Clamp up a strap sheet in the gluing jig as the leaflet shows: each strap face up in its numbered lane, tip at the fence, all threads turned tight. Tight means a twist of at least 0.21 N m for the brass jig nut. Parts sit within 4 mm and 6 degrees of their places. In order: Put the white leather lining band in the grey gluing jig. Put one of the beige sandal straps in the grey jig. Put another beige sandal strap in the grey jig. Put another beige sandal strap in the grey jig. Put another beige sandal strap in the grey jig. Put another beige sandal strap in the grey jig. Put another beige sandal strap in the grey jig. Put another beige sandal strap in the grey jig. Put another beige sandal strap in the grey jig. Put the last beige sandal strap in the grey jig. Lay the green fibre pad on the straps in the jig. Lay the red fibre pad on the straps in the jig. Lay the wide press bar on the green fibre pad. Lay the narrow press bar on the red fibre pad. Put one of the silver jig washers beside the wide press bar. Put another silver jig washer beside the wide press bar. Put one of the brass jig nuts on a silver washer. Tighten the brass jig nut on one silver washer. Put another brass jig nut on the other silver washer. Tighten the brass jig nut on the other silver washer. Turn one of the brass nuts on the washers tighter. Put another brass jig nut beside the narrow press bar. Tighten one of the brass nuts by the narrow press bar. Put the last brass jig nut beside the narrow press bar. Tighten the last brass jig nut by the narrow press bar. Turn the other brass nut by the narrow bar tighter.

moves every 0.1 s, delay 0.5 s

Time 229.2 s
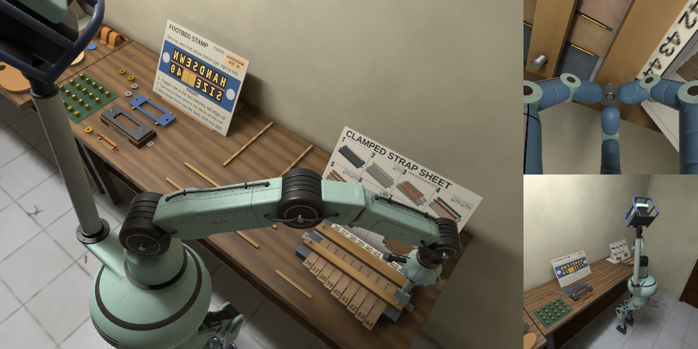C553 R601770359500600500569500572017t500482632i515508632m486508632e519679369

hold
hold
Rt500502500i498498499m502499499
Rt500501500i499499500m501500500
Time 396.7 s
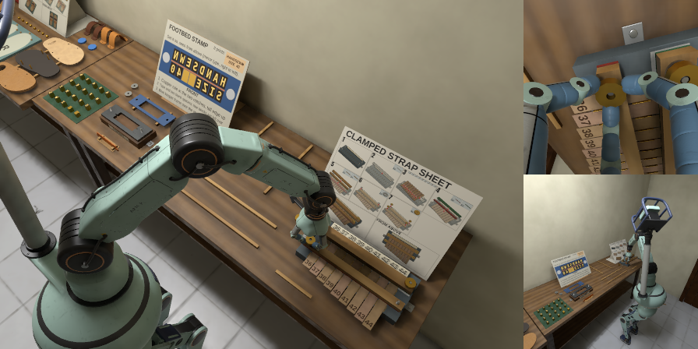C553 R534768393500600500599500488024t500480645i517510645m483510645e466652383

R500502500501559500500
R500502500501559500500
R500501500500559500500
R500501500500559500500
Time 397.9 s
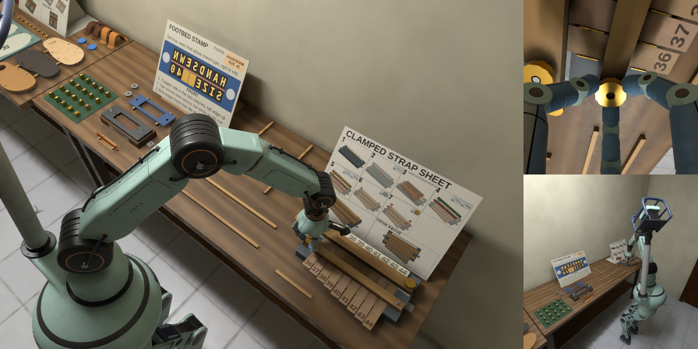C553 R534768393500600500409500458024t500480645i517510645m483510645e466652382

R500501500500499500500t500499500i501501500m499500500
R500502500500498500500t500497500i503502500m497501500
R500502500500497500500t500495500i504503500m496502500
R500501500499492500500t500493501i506503501m494504501
R500500500499473500500
R500500500500453500500
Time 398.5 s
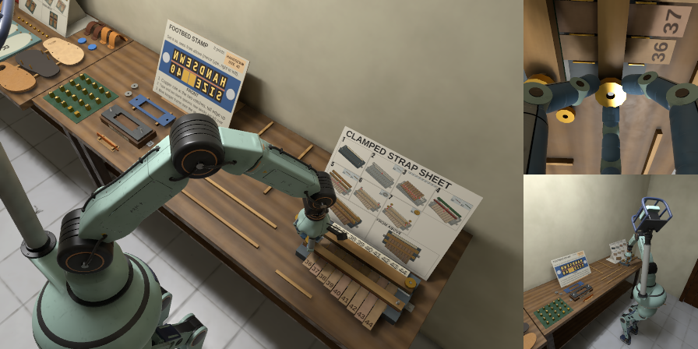C553 R534768393500600500408500462025t500480645i518510645m483510645e466652382

R500500500500444500500t500498500m498501500
R500500500499443500500t500499500i502501500
R500500500499442500500m499500500
R500500500500442500500
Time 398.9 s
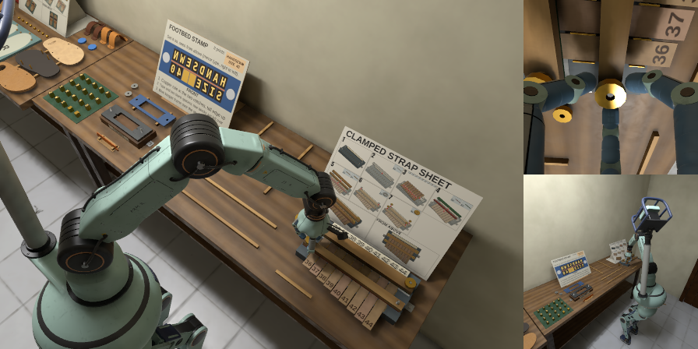C553 R534769393500600500413500451036t500473646i522513646m478513646e466652383

R500500500500442500500
R500500500500442500500
R500500500499442500500
R500500500499442500500
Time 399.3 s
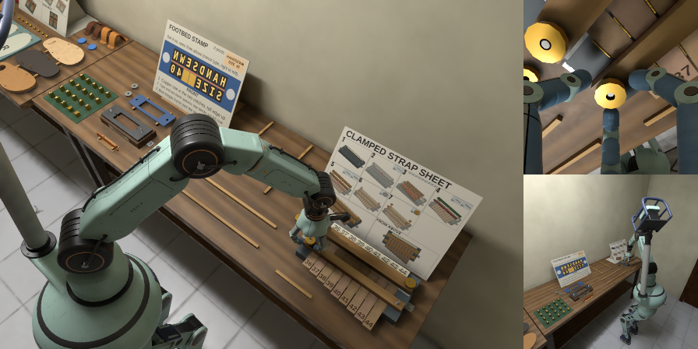C553 R534769393500600500478500402042t500471646i525514646m475514646e466652383

R500500500500443500500
R500500500500442500500
R500500500499441500500
R500500500499442500500
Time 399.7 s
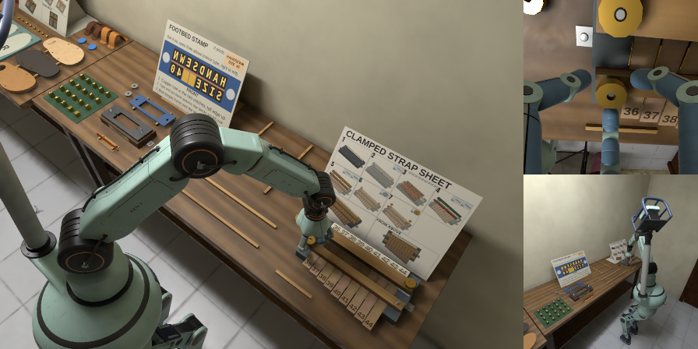C553 R534769393500600500561500421043t500471646i526515646m475514646e466652383

R500500500499442500500
R500500500499442500500
R500500500499443500500
R500500500499443500500
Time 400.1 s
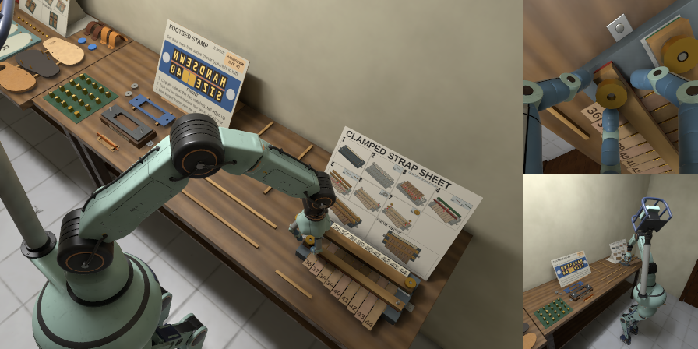C553 R534769393500600500600500497043t500471646i526515646m475514646e466652383

R500500500500442500500
R500500500500442501500
R500500500499442500500
R500500500499442500500
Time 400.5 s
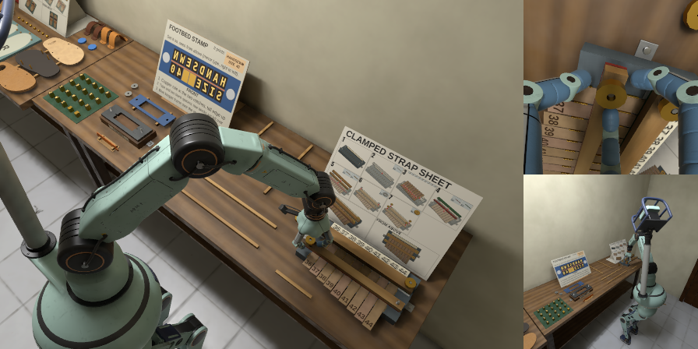C553 R534769393500600500566500575043t500471646i526515646m475514646e466652383

R500500500499442500500
R500500500500442500500
R500500500500442500500
R500500500499446500500
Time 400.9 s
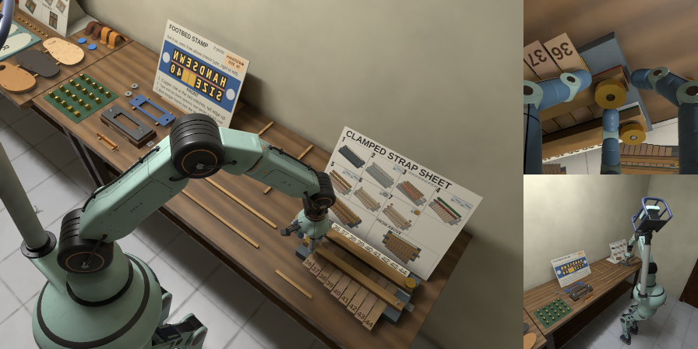C553 R534769393500600500485500599043t500471646i526515646m475514646e466652382

R500500500499466500500
hold
hold
hold
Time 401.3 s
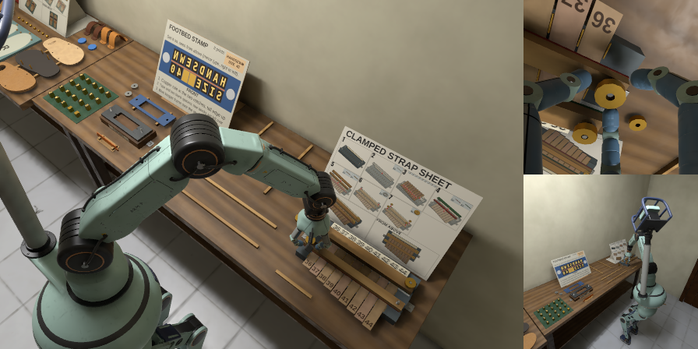C553 R534769393500600500414499551043t500471646i526515646m475514646e466652382

Rt500511500i491495500m509495500
hold
Rt500504500i494496500m506497500
R500500500501501500500t500503498i495497498m505497498
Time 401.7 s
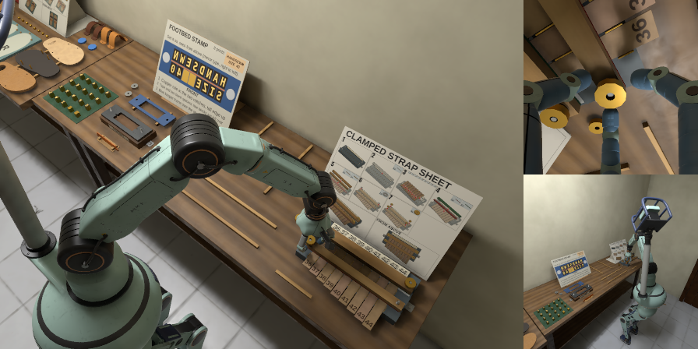C553 R534769393500600500401500513043t500471646i526515646m475514646e466652383

Rt500509496i490494495m511494494
R500500500500501500500t500515493i484491491m517490490
R500500500500502500500t500512495i487493494m514492493
R500499500500507500500t500508497i491495496m510493495
R500499500500527500500
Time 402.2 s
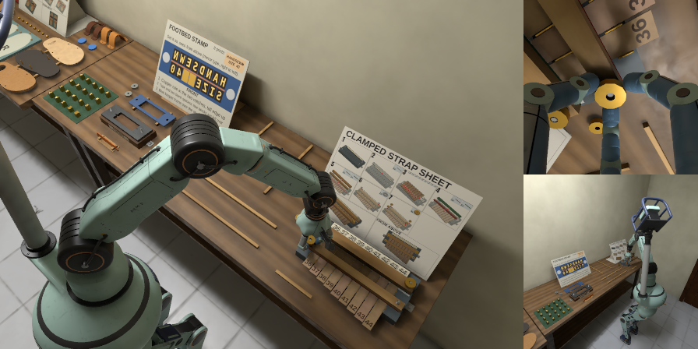C553 R534769393500600500401500513027t500478647i519511646m481511647e466652383

R500499500500547500500
R500500500500556500500t500509496i489495495m511492494
R500500500500557500500t500511495i487494494m513491493
R500499500501557500500t500512494i486492492m514490492
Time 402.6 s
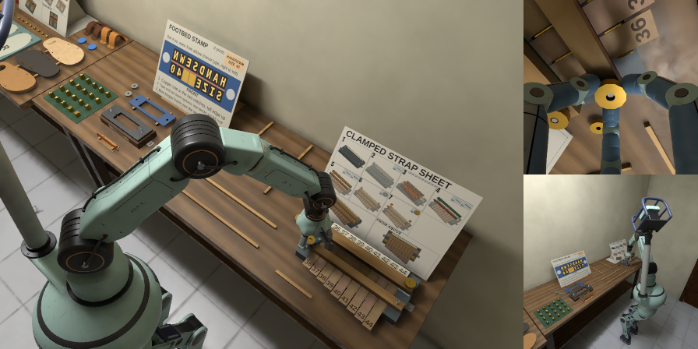C553 R534769393500600500401500517024t500480646i517510645m483510645e466652382

R500499500501559500500t500513494i485492492m515489491
R500500500500558500500
R500499500500558500500
R500499500501558500500
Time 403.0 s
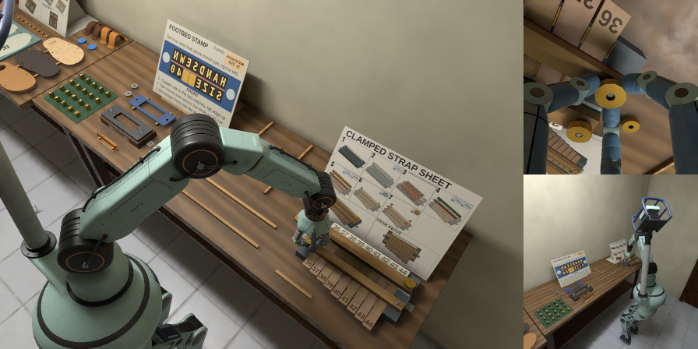C553 R534769393500600500435500576024t500480646i518510645m483510646e466652383

R500500500501558500500
R500499500500558500500
R500499500500558500500
R500500500501558500500
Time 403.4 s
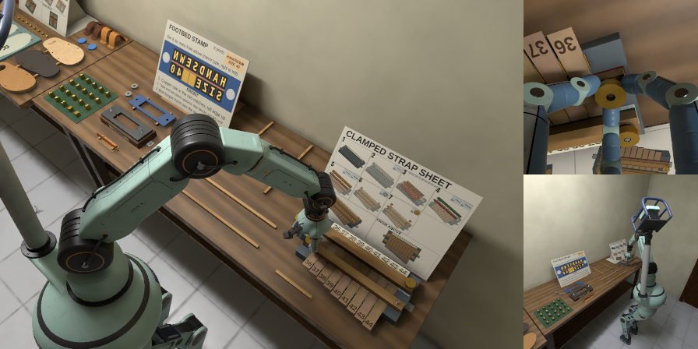C553 R534769393500600500517500599023t500480646i517510645m483510645e466652383

R500499500501557500500
R500499500500557500500
R500500500500558500500
R499499500501558499500
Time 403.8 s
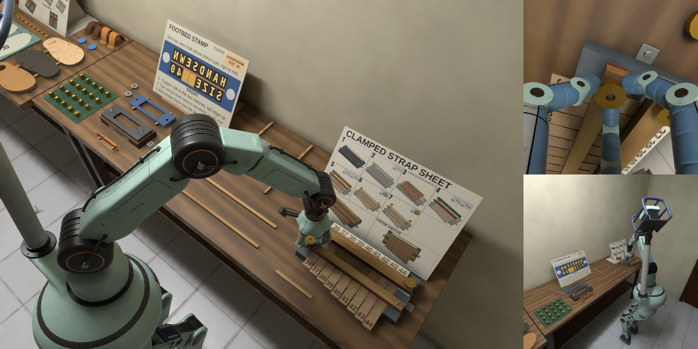C553 R534769393500600500587500549023t500480646i517510645m483510645e466652383

R499499500501558499500
R500500500501558500500
R500499500500558500500
R500499500500557500500
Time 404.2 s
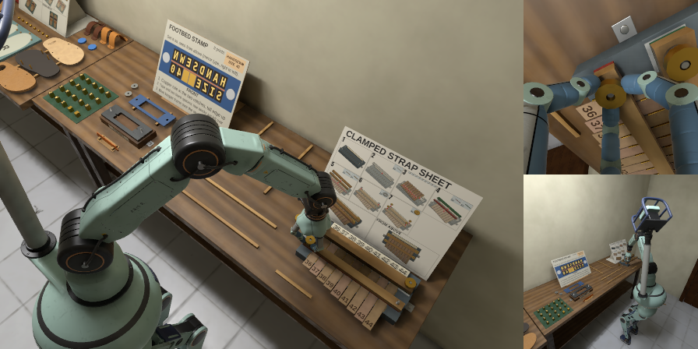C553 R534769393499600500594500465023t500480646i517510645m483510645e466652383

R500500500501558500500
R500499500501558500500
R500499500500558500500
R500500500500558500500
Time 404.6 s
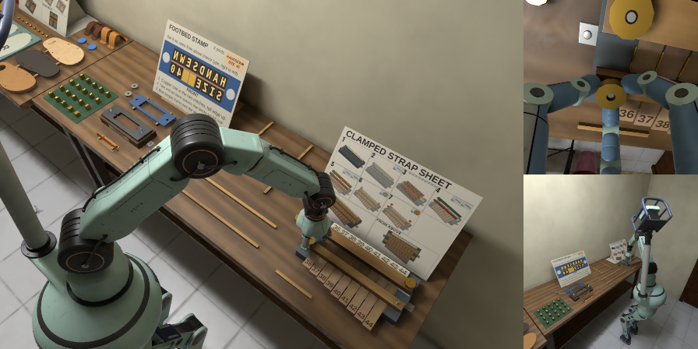C553 R534769393500600500532500405023t500480646i517510645m483510645e466652383

R500500500500553500500
R500499500500534500500
R500499500500512500500
Rt500510496i488493494m512490493
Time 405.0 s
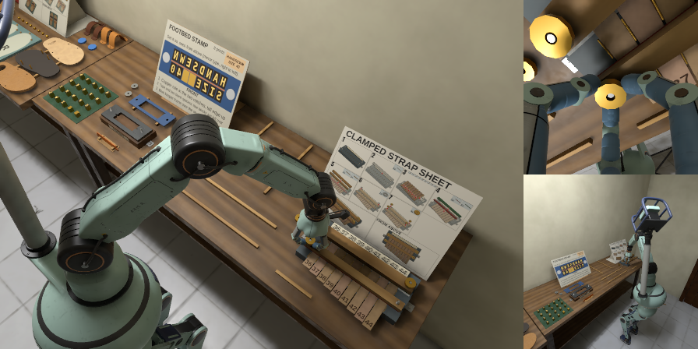C553 R534769393500600500448500415023t500480646i517510645m483510645e466652383

Rt500508497i491495495m509491495
hold
hold
R500500500500499500500t500504498i495497498m505496497
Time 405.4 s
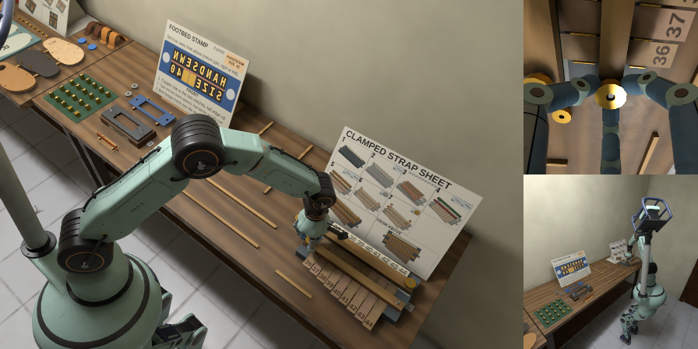C553 R534769393500600500408500461023t500480646i517510645m483510645e466652383

Rt500501500i500500501m501500500
R500500500500498500500t500498500i502501500m498501500
R500500500500492500500t500497500i503501500m498502500
R500500500500472500500
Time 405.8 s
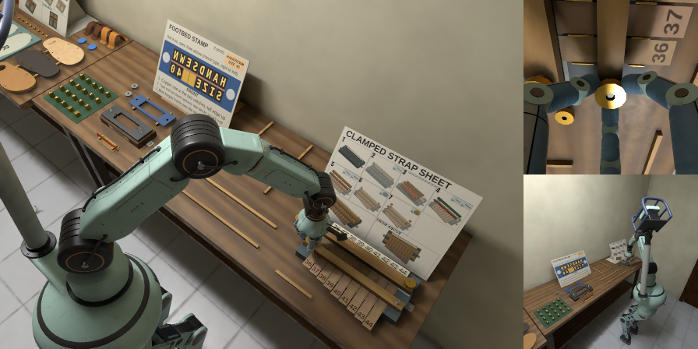C553 R534769393500600500408500462024t500480646i517510645m482509646e466652383

R500500500500453500500
R500500500499444500500t500499500m499500500
R500500500499442500500t500499500i501501500m498501500
R500500500500442500500t500498501i501501501m498501501
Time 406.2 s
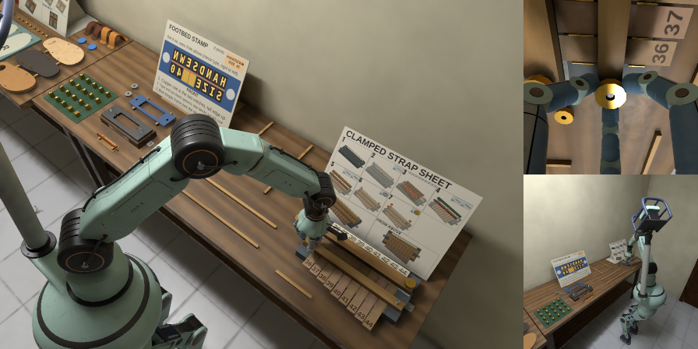C553 R534769393500600500409500459028t500478646i519511646m481511646e466652383

R500500500500442500500
R500500500500442500500i501501501
R500500500499442500500
R500500500499442500500
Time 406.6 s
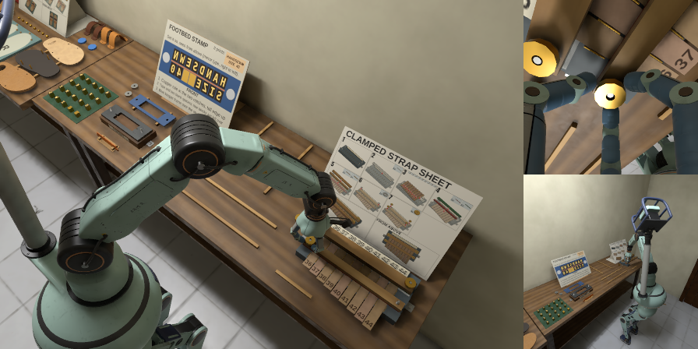C553 R534769393500600500457500410031t500476646i521511645m480512646e466652383

R500500500500442500500
R500500500500442500500
R500500500499442500500
R500500500499442500500
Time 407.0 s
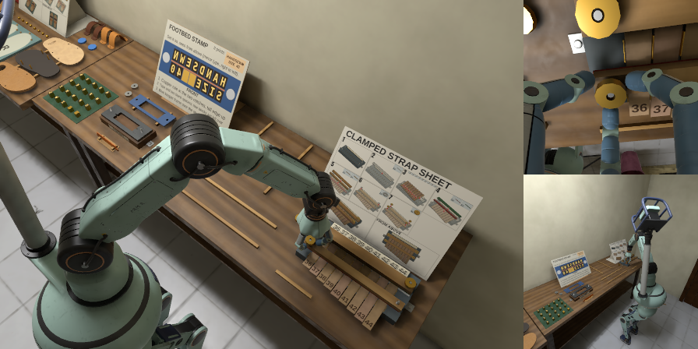C553 R534769393500600500543500410035t500474647i522512646m478513647e466652383

R500500500499442500500
R500500500499442500500
R500500500500442500500
R500500500500442501500
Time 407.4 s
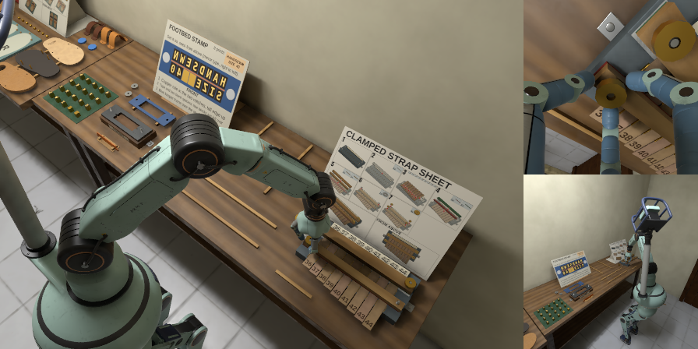C553 R534769393500600500597500476035t500474647i522512647m478513647e466652383

R500500500499443500500
R500500500499442500500
R500500500499442500500
R500500500499442500500
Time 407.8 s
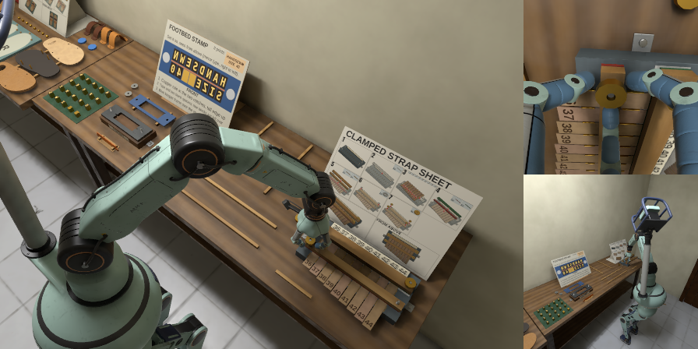C553 R534769393501600500580500560035t500474647i522512647m478513647e466652383

R500500500500441500500
R500500500500442500500
R500500500499442500500
R500500500499442500500
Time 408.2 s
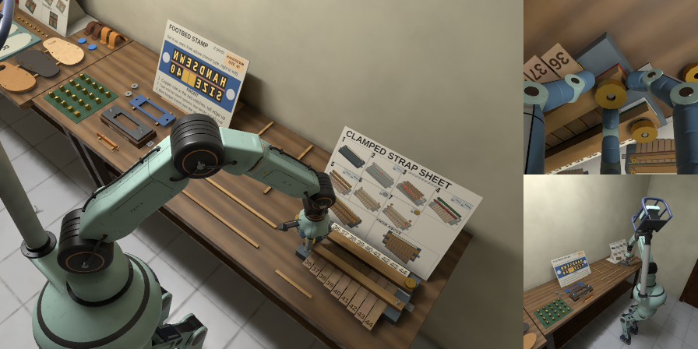C553 R534769393500600500505500600035t500474647i522512647m478513647e466652383

R500500500500447500500
R500500500500467500500
R500500500500488500500
hold
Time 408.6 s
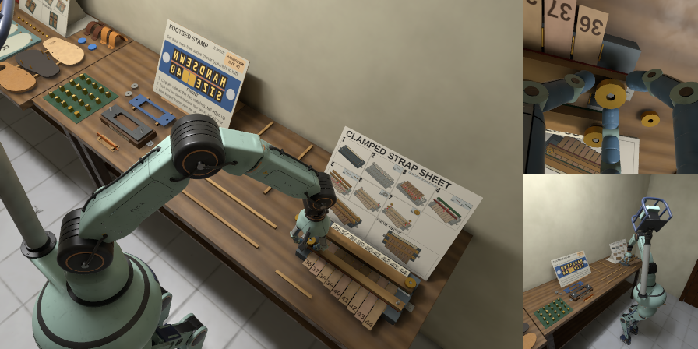C553 R534769393500600500426500567035t500474647i522512647m478513647e466652383

hold
R500500500500501500500t500506500i496498500m505498500
hold
R500500500500501500500t500506500i496498500m505497500
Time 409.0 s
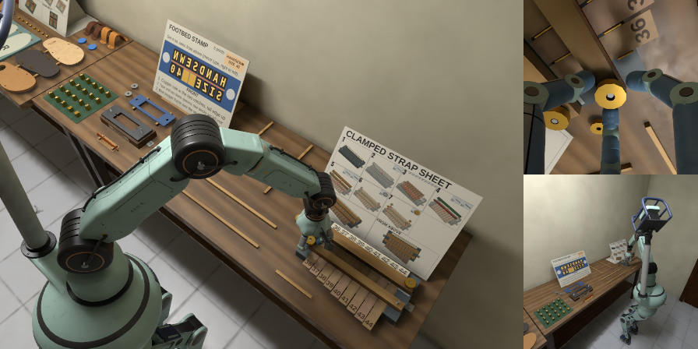C553 R534769393500600500401500511035t500474647i522512647m478513647e466652383

R500500500500502500500t500502499i498499499m502499499
R499500500500503500500t500507497i493496497m507495496
R499500500500507500500t500511494i487492493m513492492
R500500500500526500500t500514493i484491491m516490491
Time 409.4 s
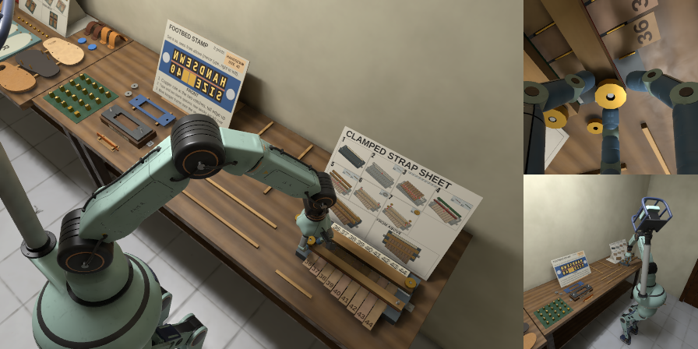C553 R534769393500600500401500510031t500477647i521512647m480512647e466652383

R500500500500547500500t500514493
R500499500501556500500t500514493i483492491m516490491
R500499500501558500500t500514493i483491491m517489491
R500499500500559500500
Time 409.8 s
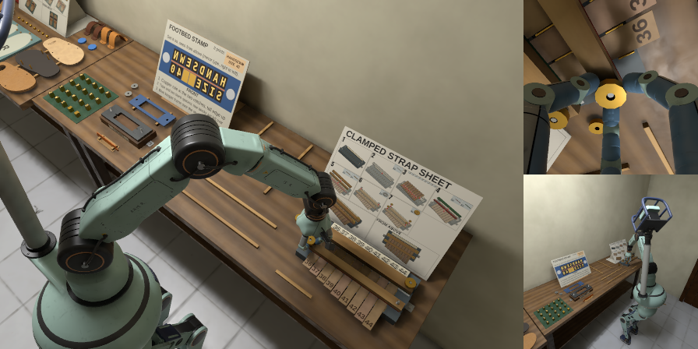C553 R534769393500600500401500514025t500479647i518510646m482511646e466652383

R500499500500558500500
R500499500501559500500
R500499500501558500500
R500499500500559500500
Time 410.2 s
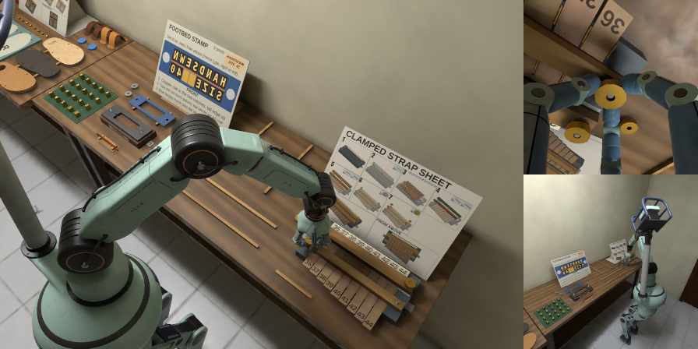C553 R534769393500600501433499574023t500480646i517510645m483511646e466652382

R500499500500559500500
R500500500501558500500
R500500500501558500500
R500499500501559500500
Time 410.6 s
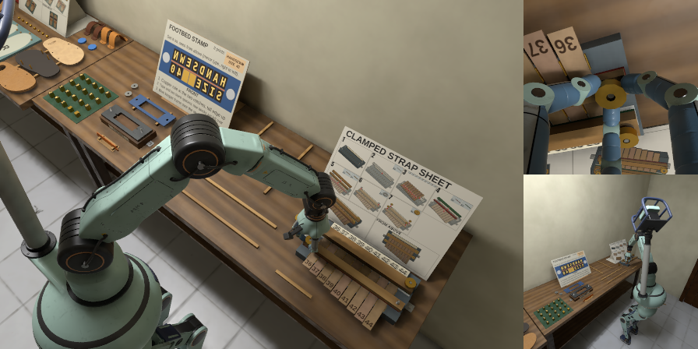C553 R534769393500600500515500599023t500481646i517510646m483511646e466652382

R500499500500558500500
R500500500500558500500
R500500500501558500500m515488491
R500499500501559500500
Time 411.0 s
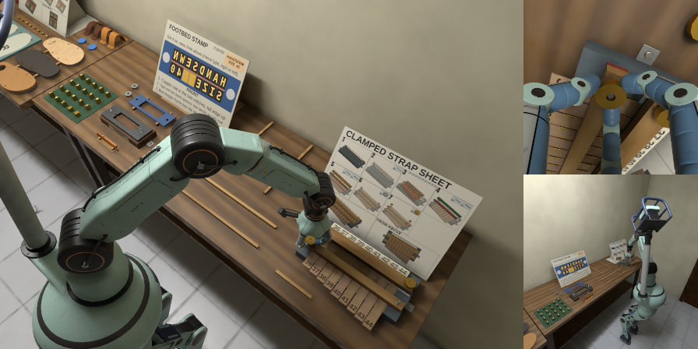C553 R534769393500600500586500551023t500481646i517509646m483511646e466652383

R500500500501558500500
R500500500501558500500
R500499500500558500500
R500500500500559500500
